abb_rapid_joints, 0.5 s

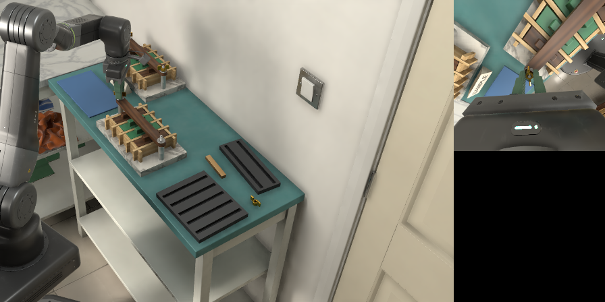R joints -20 36 73 0 71 82, 589 119 114, 0 0 -100, -88 -47 1, 16. Torso joints 399. Base. Camera -471 -981 1234, 63 40 -66, 59 -80 7
MoveAbsJ [-19.7,36.4,73.1,-0.1,70.8,81.6], vmax, fine, tool0;
g_MoveTo 15.8;
Set_torso [398.7];
Set_base [0.0,0.0,0.0];

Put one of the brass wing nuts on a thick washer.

MoveAbsJ [-19.7,36.3,73.1,-0.1,70.8,81.7], vmax, fine, tool0;
g_MoveTo 41.7;
Set_base [0.1,0.1,0.0];
